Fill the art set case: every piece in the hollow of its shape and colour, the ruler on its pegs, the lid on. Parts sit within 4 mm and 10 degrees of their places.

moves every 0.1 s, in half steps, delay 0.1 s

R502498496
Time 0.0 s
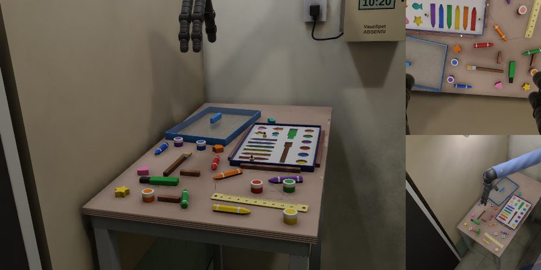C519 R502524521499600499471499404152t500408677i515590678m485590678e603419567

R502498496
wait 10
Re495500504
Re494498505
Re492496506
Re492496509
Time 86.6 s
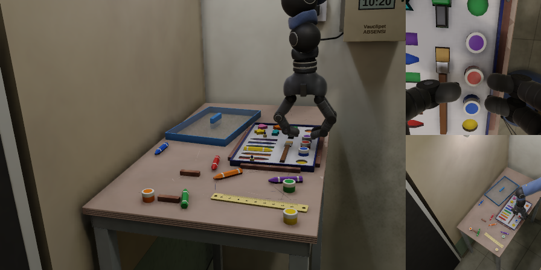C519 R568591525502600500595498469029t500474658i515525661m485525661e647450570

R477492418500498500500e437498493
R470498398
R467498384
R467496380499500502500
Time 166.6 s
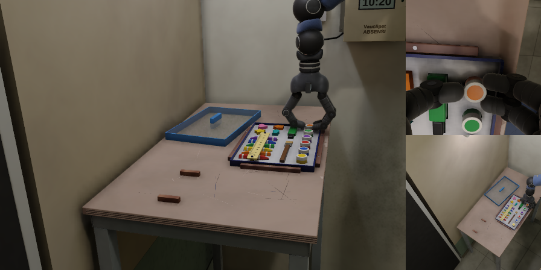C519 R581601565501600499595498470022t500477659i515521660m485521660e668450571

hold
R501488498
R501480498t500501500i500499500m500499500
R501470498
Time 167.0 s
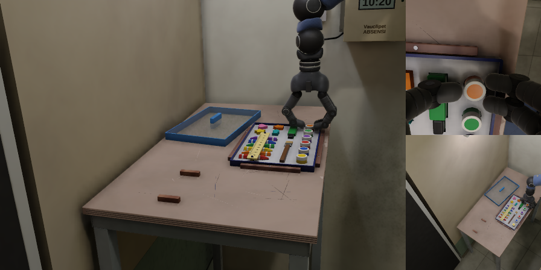C519 R581599565501600499595498470025t500476659i515523660m485523661e669450571

R499462497
R488460500
R473464507500502500500
R449478516501504498500
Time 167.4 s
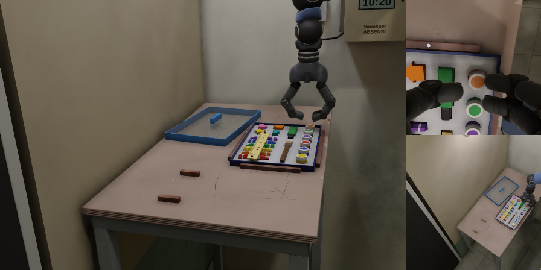C519 R578591566501600499595499469023t500476659i515522660m485522661e669448571

R429492521501504498500
R411496528500504500500e409500499
R402496532502506501500e403498495
R396494533502506501500e396506491
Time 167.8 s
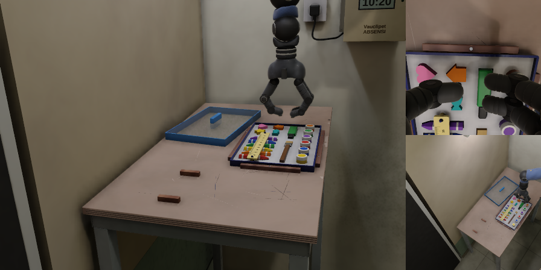C519 R558590572501600499594498465023t500477659i515522660m485522661e651448571

R397496532502506501500e396510487
R397496532503506502500e394512483
R396496534503508502500e395512477
R396496534502508501500e392516470
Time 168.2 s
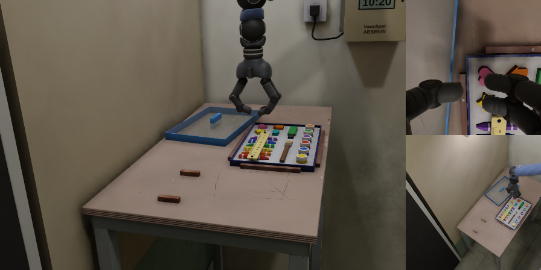C519 R535590580501600499592499461023t500477659i515522660m485522661e628449567

R399496533502506501500e390516465
R409496527503504502500
R426496523503504502500
R446496517503504502500
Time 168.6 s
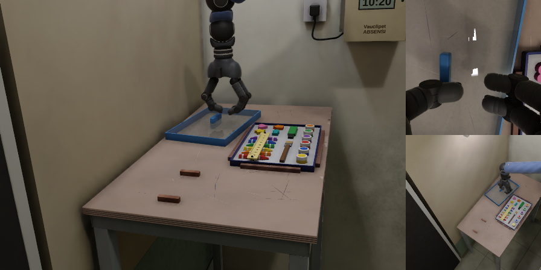C519 R514591587501600499590499457023t500477659i515522660m485522661e607452560

R466494510
R486496503
R497496501
hold
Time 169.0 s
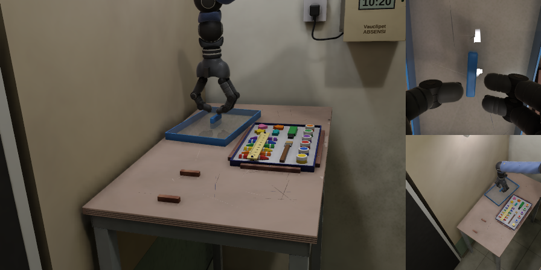C519 R509590589500600500590500456023t500477659i515522660m485522661e602453557

hold
R501504498
R502512501
R502518501
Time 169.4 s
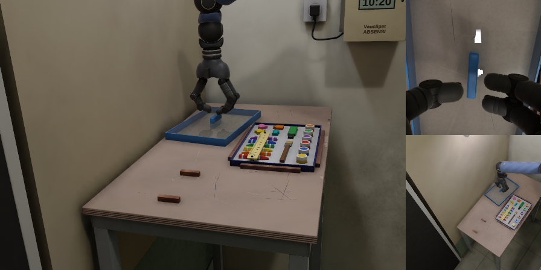C519 R509592589500600500590500456023t500477659i515522660m485522661e602454557

R501522498
R501520498
R502516497t500504500i500496500m500495500
R500508496t500505500i500495500
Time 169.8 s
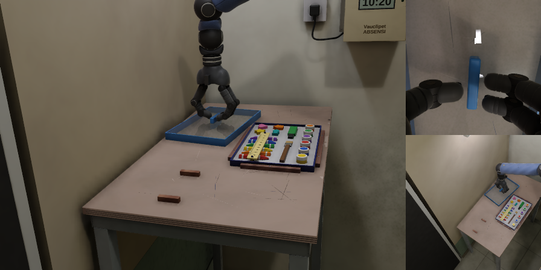C519 R509597590500600500590500456021t500477659i515521660m485521661e600457556

R500500496i500495500m500494500
R502496497t500503500i500495500m500494500
Rt500503500i500495500m500494500
Rt500498500i500495500m500499499
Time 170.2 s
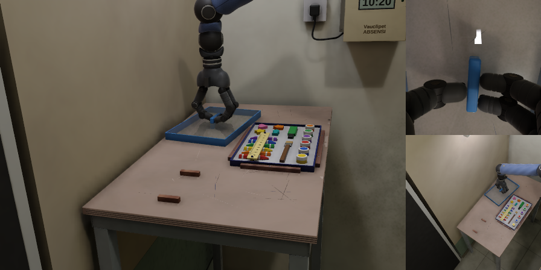C519 R509598589500600500590500456010t500482659i515515661m485514661e600458556

Rt500501499i500498499m500498498
Rt500506496i500496497m500494496
Rt500511494i500493495m500491496
Rt500512493i500492495m500491495
Ri500491496m500490496
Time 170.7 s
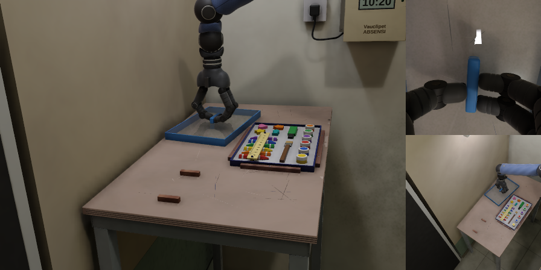C519 R509598590500600500590500456008t500483658i515513659m485513659e600458556

Rt500511494
hold
hold
R502494497
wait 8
R502488497
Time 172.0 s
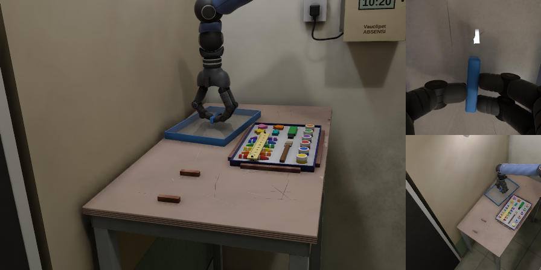C519 R509598589500600500590500456008t500483658i515513660m485513660e600458556

R502480497
R509470489
R518464478500498500500
R531454467
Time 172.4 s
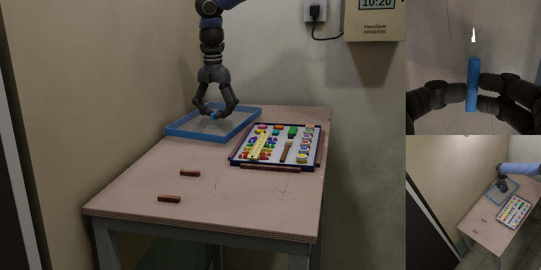C519 R511593587500600500590500457008t500483658i515513660m485513660e604454558

R541450455500496500500
R551466442
R555482435498496499500e545488518
R559494433498494499500e546494516
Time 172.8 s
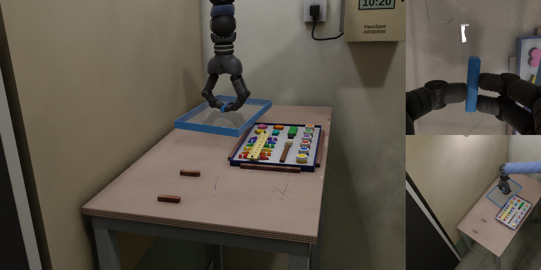C519 R521586576500600501591500459008t500483658i515513660m485513660e618449564

R557496432498494499500e543498514
R558496430498494499500e544500512
R560496431498494499500e542502511
R562498432498494499500e540504510
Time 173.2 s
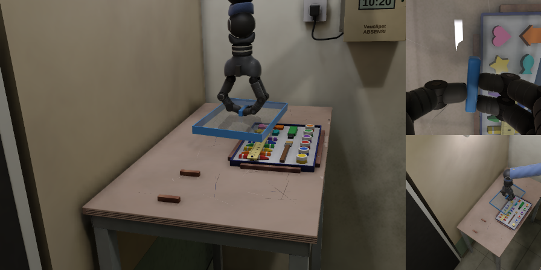C519 R534586561500600501593500464008t500483658i515513660m485513660e630448567

R559496433498496499500e542502508
R559496433498496499500e540502507
R556498433498494499500e534500506
R550504439i500491494
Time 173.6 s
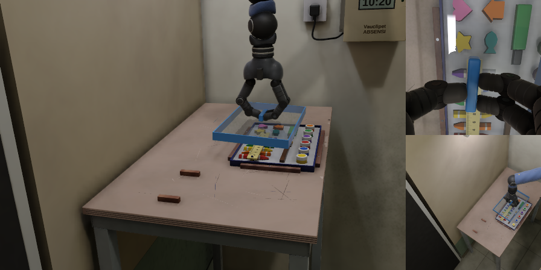C519 R547586546500600500594501467008t500483658i515513660m485513660e639447569

R542510448498496499500
R531514463
R522518476
R511514486
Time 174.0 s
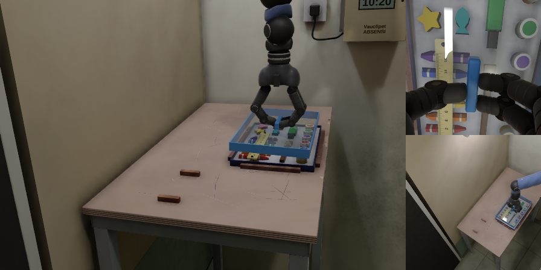C519 R554590538500600500595500469008t500483658i515513659m485513660e642449570

R503506495
R501500498
hold
hold
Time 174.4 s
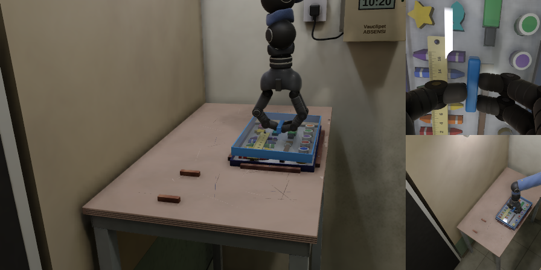C519 R554591538500600499595500469008t500483658i515513659m485513660e642450569

hold
hold
hold
R501498498
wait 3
R499498497501498498500
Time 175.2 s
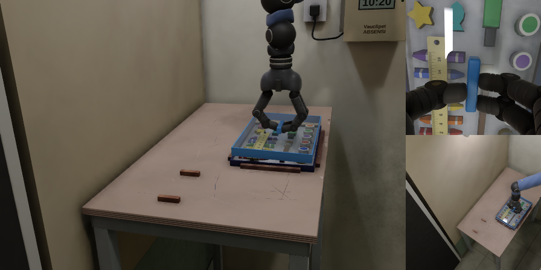C519 R554592538500600499595500469008t500483658i515513659m485513660e642450569

R499500497499498497500
R498500499
R500500500499500497500
R503504499
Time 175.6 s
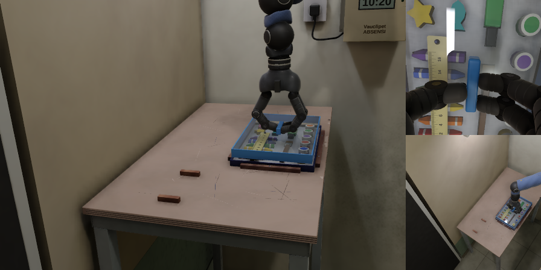C519 R554593538502600499595498470008t500483658i515513659m485513660e640450569

R504510498
R502510497
R499506497
R499502497
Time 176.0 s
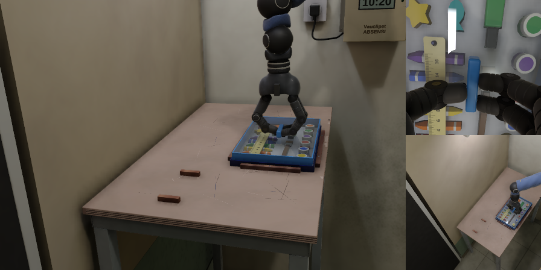C519 R554595538503600499595497470008t500483658i515513659m485513660e638451569

R501502498
hold
hold
R502496497t500508497i500493497m500493497
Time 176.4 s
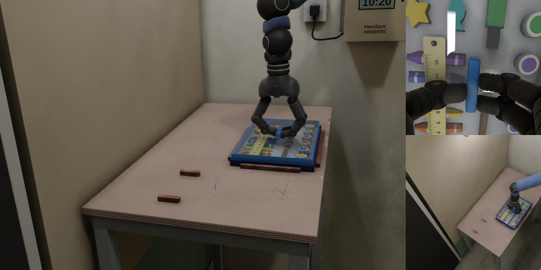C519 R554596538502600499595497470007t500483658i515513659m485513660e638452569

Rt500503499i500498499m500497499
R501494498t500499500i500501500m500501500
R501490498t500498500i500502500m500502500
R502482497t500497499i500503499m500503499
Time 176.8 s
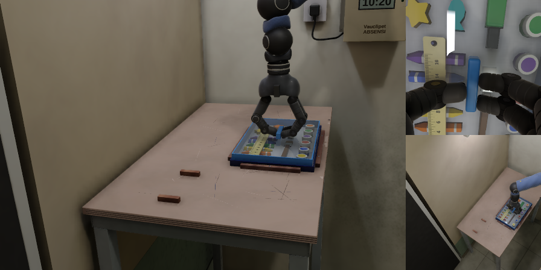C519 R554595538502600499595497470011t500481658i515515660m485515661e639451569

R502472497t500496499i500504499m500504499
R501460498t500488502i500512500m500513500
R501448498t500485502i500516500m500517500e512482503
R502438497t500489501i500514500e512474503
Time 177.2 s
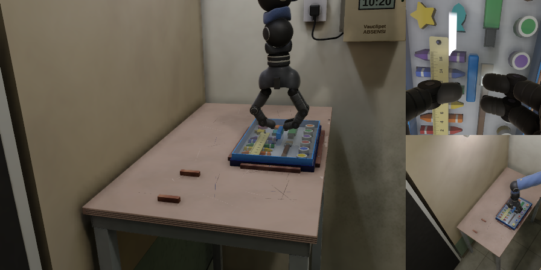C519 R554587538502600499595498470033t500470659i515525660m485526660e642448570

R499432497t500495500i500508500
R499432497m500503500
R501438498
R501448498t500500499
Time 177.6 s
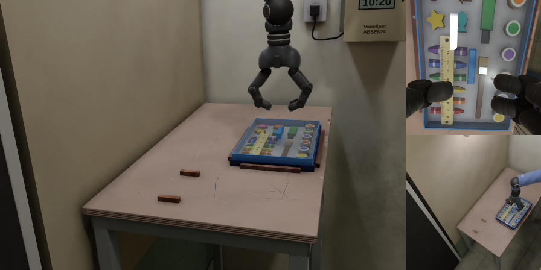C519 R554575538502600499595498470046t500465659i515533659m485533660e645444570

R500460496
R499478497
hold
hold
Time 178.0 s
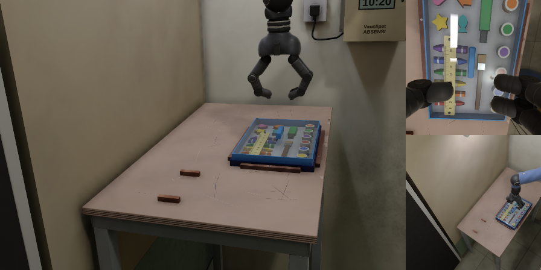C519 R554568538502600499595497470046t500465658i515533659m485533660e647442570

hold
hold
hold
R502496497
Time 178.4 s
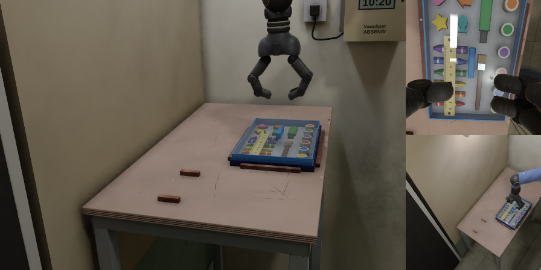C519 R554568538502600499595497470046t500465658i515533659m485533660e647442570

hold
hold
hold
hold
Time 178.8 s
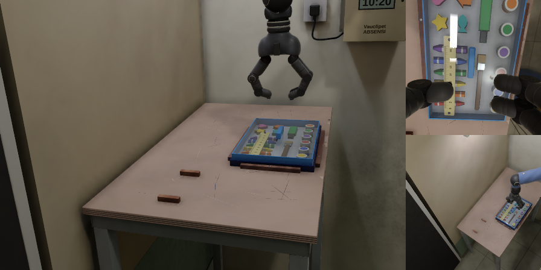C519 R554568538502600499595497470046t500465658i515533659m485533660e647442570

done
